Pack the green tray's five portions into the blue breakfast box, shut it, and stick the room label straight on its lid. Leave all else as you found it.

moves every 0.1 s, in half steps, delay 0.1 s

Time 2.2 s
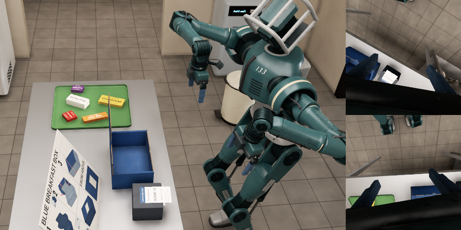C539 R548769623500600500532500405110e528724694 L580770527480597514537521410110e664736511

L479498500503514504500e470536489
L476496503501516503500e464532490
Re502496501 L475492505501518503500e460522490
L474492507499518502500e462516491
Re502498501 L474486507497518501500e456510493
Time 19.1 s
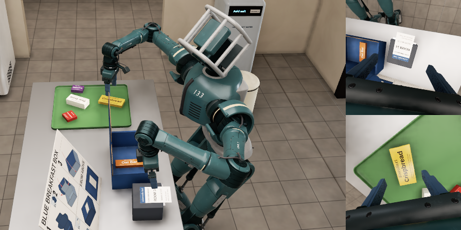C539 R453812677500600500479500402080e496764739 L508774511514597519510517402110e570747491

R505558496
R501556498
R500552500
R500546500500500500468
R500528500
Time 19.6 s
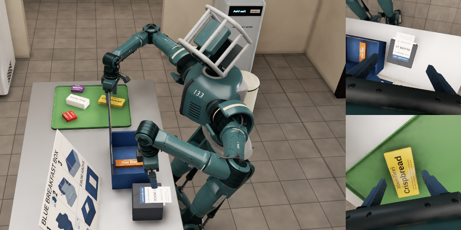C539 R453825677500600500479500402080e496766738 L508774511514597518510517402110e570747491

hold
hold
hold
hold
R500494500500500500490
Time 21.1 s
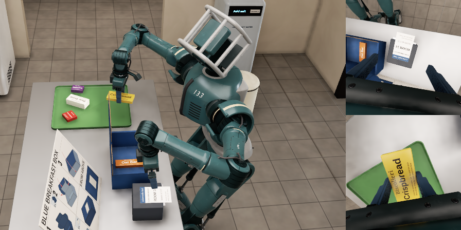C539 R469803647499600500488500401054e477758721 L508774511514597518510517402110e570748491

R549488390498488499500
R544490387498490499500
R535492383500490500500
R528494382500490500500e464480375
R520498381498490499500
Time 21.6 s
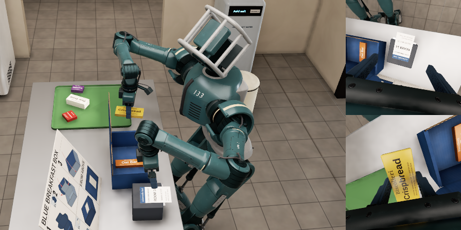C539 R480801617500600501498501400054e463754689 L508774511514597518510517402110e570747491

R513500380497490501500
R511504381497490501500
R510504379500490500500
R508502378500488500500
R506502381497488501500
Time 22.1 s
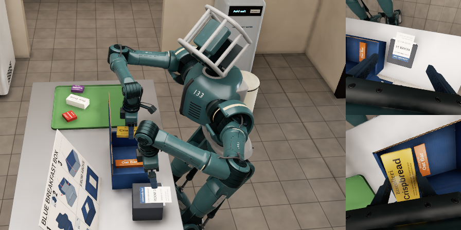C539 R484801584501600501508501400054e464753655 L508774511514597518510517402110e570747491

R505502383497490501500
R506502390497492501500
R505502414497492501500
R500502444
R495500475499498502500
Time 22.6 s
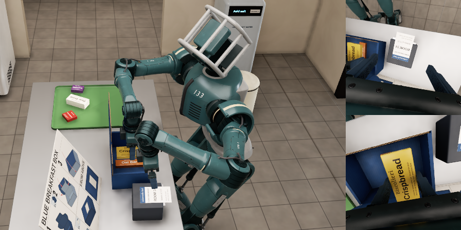C539 R486801559501600500515500401054e473753632 L508774511514597518510517402110e570747491

R497500494
hold
hold
R496528500
R496558500
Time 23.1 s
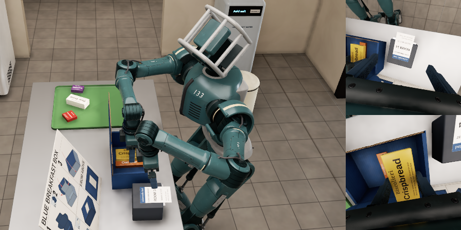C539 R486802558500600500516500401054e474753632 L508774511514597518510517402110e570747491

R496580500
R498584499
R498574499
R498560499
R499546502
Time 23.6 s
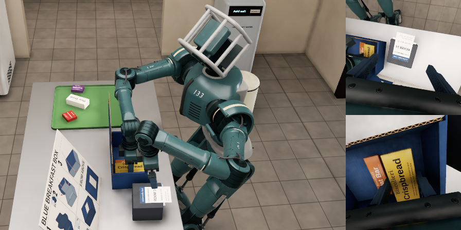C539 R485822558500600500516500401054e473763632 L508774511514597519510517402110e570747491

R500536500
R500520500
R500506500500500500511
hold
hold
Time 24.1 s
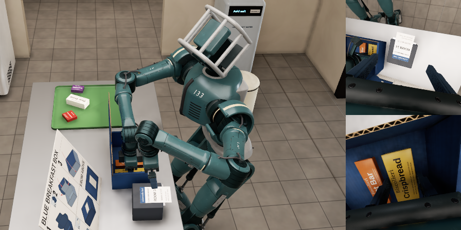C539 R485828558500600500516500401065e473767632 L508774511514597518510517402110e570747491

hold
R500494500
R500466500
R500434500
R502408501
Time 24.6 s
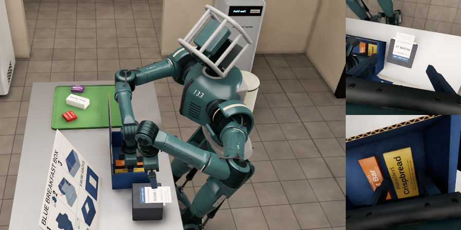C539 R485823558500600500516500401065e473765632 L508774511514597519510517402110e570747491

R500398509
R497416544500504500500
R493442582500508500503
R488470609500510500500
R488488621501512498500
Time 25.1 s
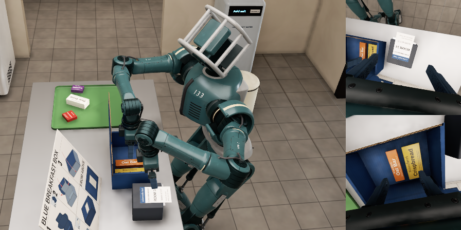C539 R484802573499600499511500401068e466753646 L508774511514597519510517402110e570747491

R489496623501512498500e469494619
R488498625501512498500
R488498625501512498500
R488496625501512498503
R487496624503512499500
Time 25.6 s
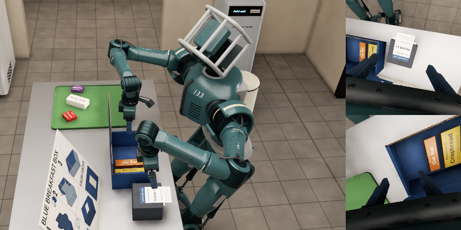C539 R480800606500600499500499400069e462753679 L508774511514597519510517402110e570747491

R482498624503512499503
R470502622501512498500
R455506616501514498500e545516621
R433512605503514499500e549512605
R418514590503512499500
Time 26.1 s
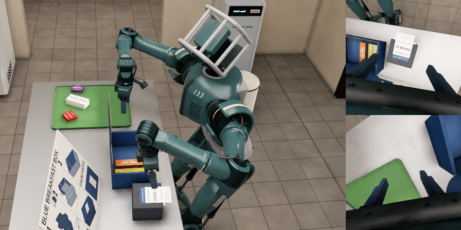C539 R470801637500600499488499401072e471757712 L508773511514597519510517402110e570747491

R403518578502512501500
R395520567502512501500
R391522560500512500500
R391522558500512500500
R391522558502512501500
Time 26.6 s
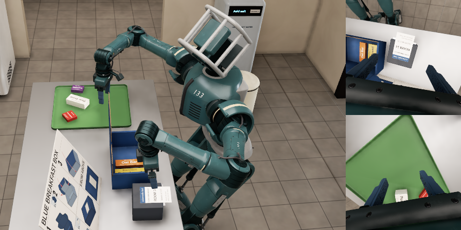C539 R445805654501600499478499402072e477760721 L508774511514597519510517402110e570747491

R389522557502512501500
R390522555501512503500
R399520551501512503500e482500475
R420516539501508503500e482498475
R448510525501506503500e489498483
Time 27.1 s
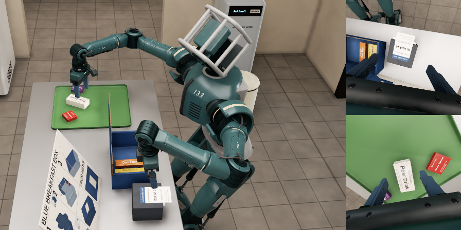C539 R416811669501600499467500406072e474762716 L508774511514597518510517402110e570747491

R474504511
hold
hold
hold
hold
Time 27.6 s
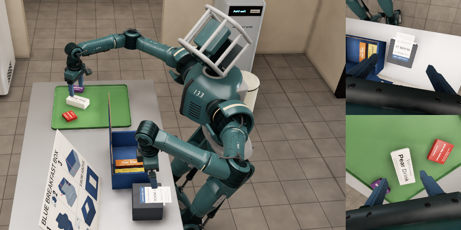C539 R413811670500600500466500406072e473762715 L508774511514597519510517402110e570747491

R502524496
R505546494
R505558494
R502558496
R500552500
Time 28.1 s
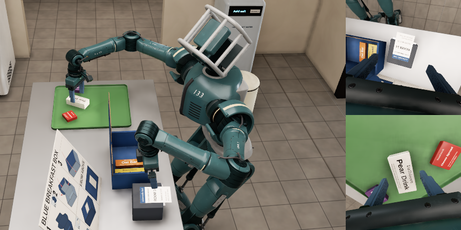C539 R413822669500600500466500406072e473765715 L508774511514597519510517402110e570747491

R500544500500500500468
R500526500
hold
hold
R500500500
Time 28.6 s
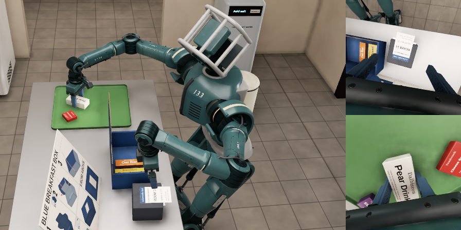C539 R413829669500600500466500406048e473768715 L508774511514597518510517402110e570747491

hold
R500494500500500500490
R500466500500500500490
R502432496
R516408491500498500500
R537406481500496500500
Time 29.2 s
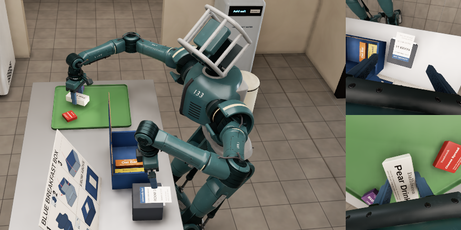C539 R414819669500600500466500406048e473764716 L508774511514597518510517402110e570747491

R568432466500490500500
R593460452501486498500
R608476446501486498500
R610482445499486497500e510490512
R612486442499484497500e504486505
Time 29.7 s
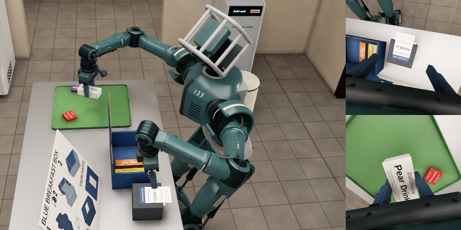C539 R433805660499600500474500403048e476761720 L508774511514597519510517402110e570747491

R612488442499484497500
R610488441499486497500
R609486435498484499500
R597488422500484500500
R584492409501484498500
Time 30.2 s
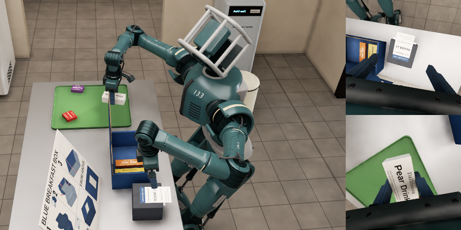C539 R462802644499600500489500401048e475758717 L508774511514597518510517402110e570748491

R565494394499482497500e450482392
R547496385499482497500e455482379
R527500381498484499500e466486376
R512502375498486499500e477490372
R504504373497486501500
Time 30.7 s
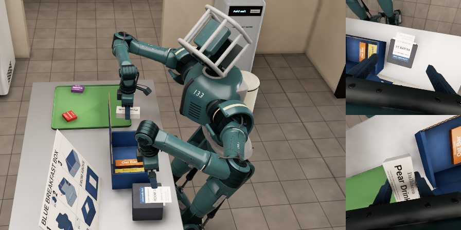C539 R478801613500600501506500400048e462753682 L508774511514597518510517402110e570747491

R503504379499486502500
R503502404499488502500
R501502433497492501500
R500502466
hold
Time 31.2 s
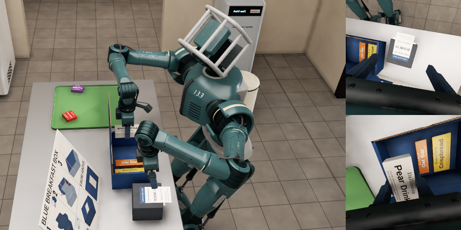C539 R479801588500600500516500401048e462753660 L508774511514597518510517402110e570747491

R498498499500500500500
hold
hold
R500528500
R499558502
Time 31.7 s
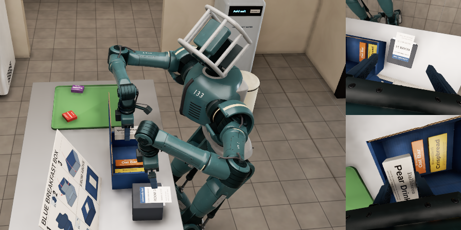C539 R479801587500600500516500401048e462753660 L508774511514597519510517402110e570747491

R497580501
R497584501500498500500
R499578502
R499560502
R499546502
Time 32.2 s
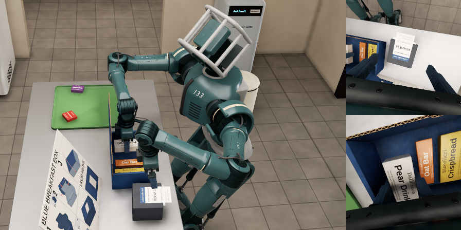C539 R479821588500600500517500401048e462763661 L508774511514597519510517402110e570747491

R500536500
R500520500
R500506500500500500510
hold
hold
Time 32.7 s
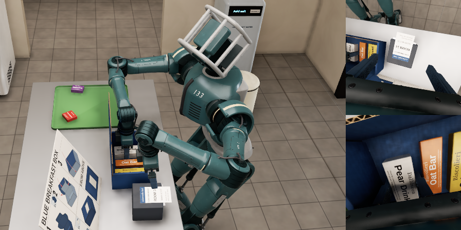C539 R479829588500600500517500401055e462767661 L508774511514597518510517402110e570747491

R500500500
R500496500
R500470500
R500440500
R500416500
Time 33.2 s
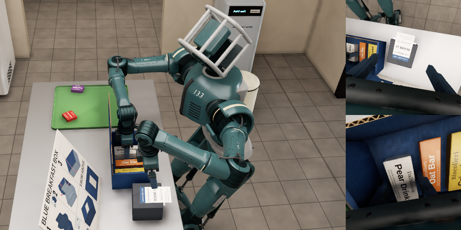C539 R479824588500600500517500401058e462764661 L508774511514597519510517402110e570747491

R502404505500502500500
R501412532500508500500
R503432563500514500505
R503462590500520500500e498476585
R504484608501524498505e502488607
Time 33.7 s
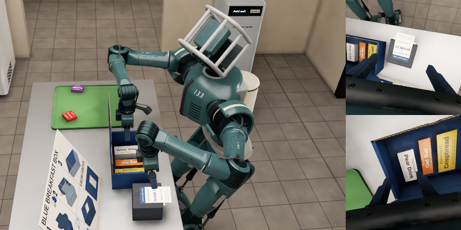C539 R479804595500600500511500401061e461755668 L508774511514597519510517402110e570747491

R505494616501526498500
R503496615501526498504
R500496615501528498500
R494496614501528498504
R473500610502532501500
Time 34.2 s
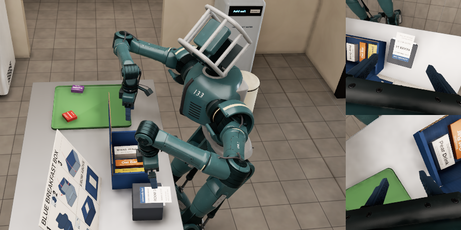C539 R479801628500600499485499401074e468755705 L508774511514597519510517402110e570747491

R449506597502536501500
R420512571501536498500
R399516542501534498500e519508528
R389518514503530499500e496500495
R383518499502528501500
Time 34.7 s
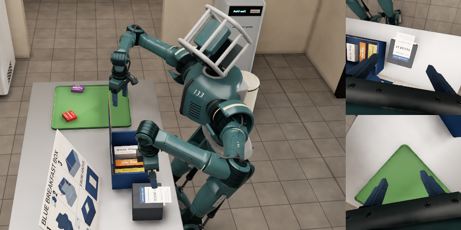C539 R460803646501600499455500411074e475758719 L508774511514597519510517402110e570747491

R385520491502526501500
R385520491501526503500
R385520491501526503500
R385520491499526502500
R388520489499526502500
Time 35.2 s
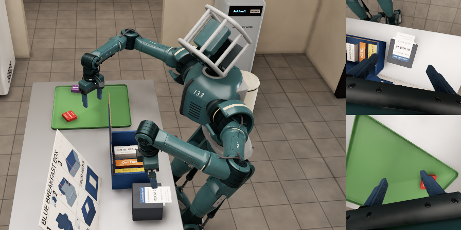C539 R430808645501600500434501425074e468760706 L508774511514597518510517402110e570747491

R396518491501524503500
R422514493501516503500
R449508494501510503500
R475504496501506503500 L502500501
hold
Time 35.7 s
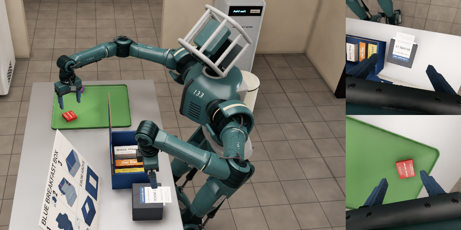C539 R410811643501600500423501436074e464761695 L508774511514597518510517402110e570747491

R498502499
hold
R500504500
R500522500
R500544500
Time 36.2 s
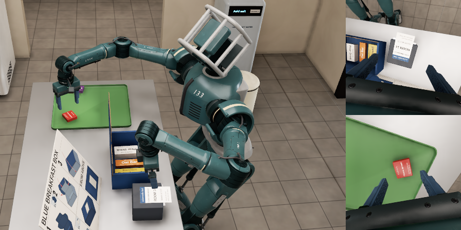C539 R408812643500600500422500437074e463761694 L508774511514597518510517402110e570747491

R500556500
R501560503
R501554503
R500546500500498500468
R500528500
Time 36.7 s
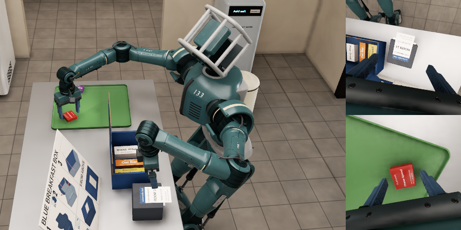C539 R409827643500600500423500437072e463768694 L508774511514597518510517402110e570747491

hold
hold
hold
hold
R500494500500500500490
R500466500500500500490
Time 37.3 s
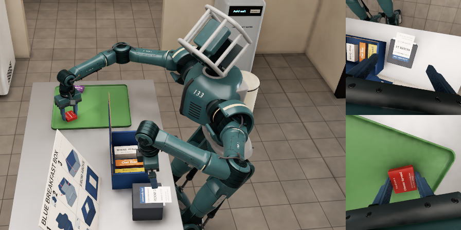C539 R409829643500600500423500436049e463768694 L508774511514597519510517402110e570747491

R503436499e501464507
R516412499
R535410503500496500500
R568428504500488500500
R598458507501480498500
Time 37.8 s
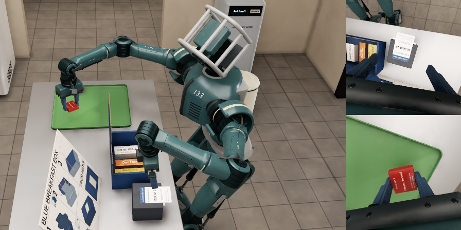C539 R414810643499600500424499434049e466759701 L508774511514597519510517402110e570747491

R614476506499476497500
R619482506499476497500
R621486507501476498500
R619488506501476498500
R619488502499476497500
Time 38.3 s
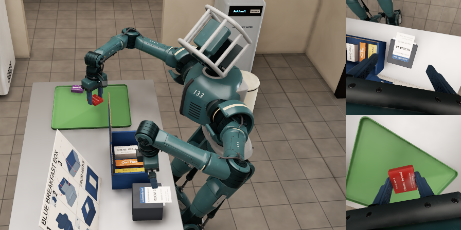C539 R442804645499600500439499421049e472759714 L508774511514597519510517402110e570747491

R617486492499476497500e513492518
R608488467501472498500e492482485
R596492438501470498500
R574496410500470496500
R550496393499472497500
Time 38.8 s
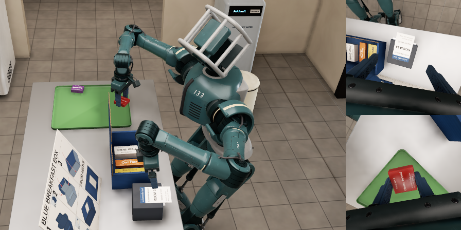C539 R473801637499600500463500407049e469755708 L508774511514597519510517402110e570748491

R529500384498474499500
R519502379500476500500
R512502378500476500500e479486373
R512502378497476501500
R512502379497478501500
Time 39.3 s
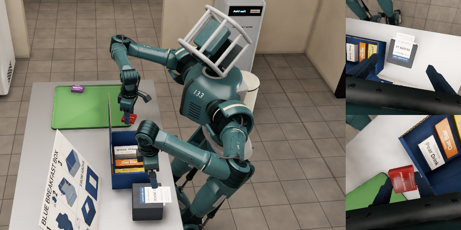C539 R480800606500600501485501401049e461752674 L508774511514597518510517402110e570747491

R511502381498478499500
R512502379497476501500
R512502379497476501500
R511502386499478502500
R508502395499480502500
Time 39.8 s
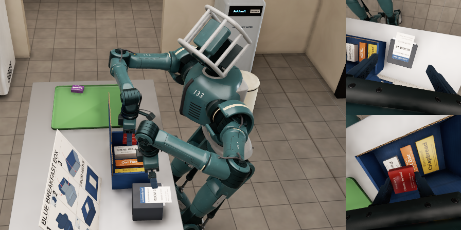C539 R483801577501600501505501400049e465752649 L508774511514597518510517402110e570747491

R505502421497486501500
R503502452497490501500
R499500477
hold
hold
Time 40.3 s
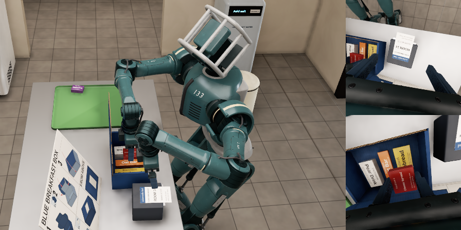C539 R485801559500600500517500401049e473753633 L508774511514597518510517402110e570747491

R500500500
R500504500
R500524500
R498548499
R498568499500502500500
R499576497
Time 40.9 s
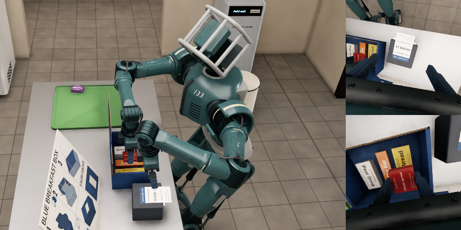C539 R485806559500600500517500401049e473755633 L508774511514597518510517402110e570747491

R500564500
R500548500
R500536500
R500532500
R500518500
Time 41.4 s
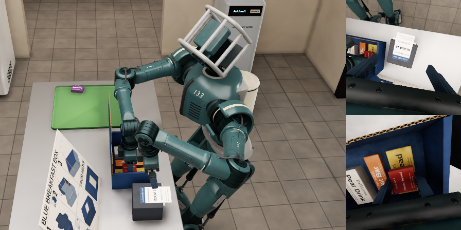C539 R485822558500600500516500401049e472763632 L508774511514597518510517402110e570747491

R500506500500500500510
hold
hold
hold
R500494500
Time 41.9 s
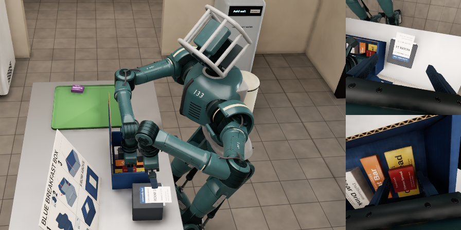C539 R485824558500600500516500401059e472765632 L508774511514597518510517402110e570747491

R500466500
R500436500
R501412507
R500406521500504500504
R500428556500516500500
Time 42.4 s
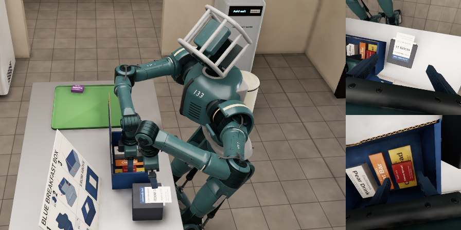C539 R485810559500600500515500401059e471756634 L508774511514597519510517402110e570747491

R500460595501530498507
R498482614501536498500
R499492622501536498503
R501496623501536498500
R500496620501536498504
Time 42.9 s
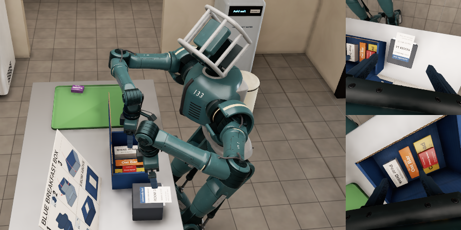C539 R484801583500600499491499400069e464753655 L508774511514597519510517402110e570747491

R499496622503536499500e494494614
R496498622503536499504e503494624
R490500621501536498500e514502623
R478502619501538498500e525510628
R463504614501538498500e537512623
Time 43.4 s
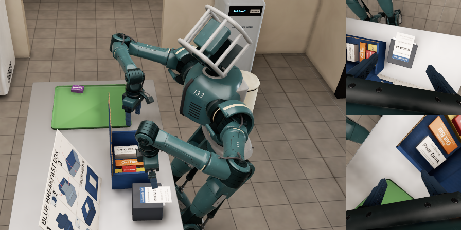C539 R483800615500600499459499409077e463752688 L508774511514597519510517402110e570747491

R449506609501538498500
R434510603503538499500
R423514595503538499500
R416514587502536501500
R414514581502534501500
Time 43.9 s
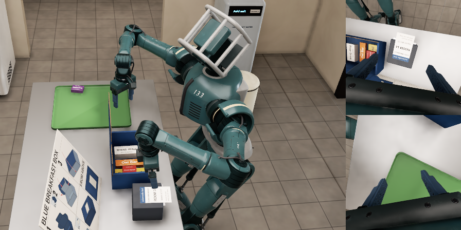C539 R468802644500600499429500429077e475757718 L508774511514597519510517402110e570747491

R411514579502536501500
R409516583500536500500
R410516581500534500500e524500524
R410514581502534501500e513502514
R411512579501536503500e506502505
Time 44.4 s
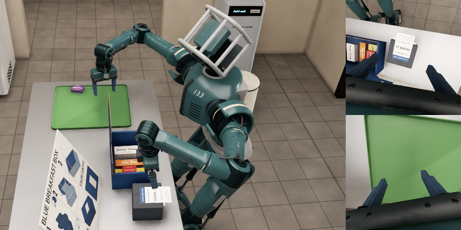C539 R442806668501600500409501459077e484760729 L508774511514597519510517402110e570747491

R410516581501536503500
R410514581502534501500
R413514579502534501500
R415514575501534503500
R424512566501530503500
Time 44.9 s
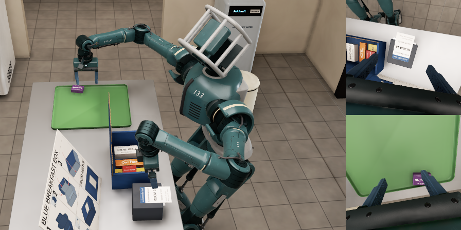C539 R418810689501600500400501491077e482761727 L508774511514597519510517402110e570747491

R446506546502520501500
R466504525502512501500
R484502509
hold
R498500499
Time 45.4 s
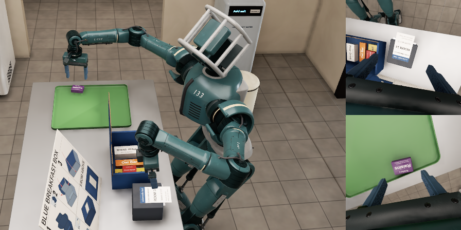C539 R408811698500600500400500504077e478761723 L508774511514597518510517402110e570747491

hold
R501504498
R504522493
R506544489
R505556491
R503558495
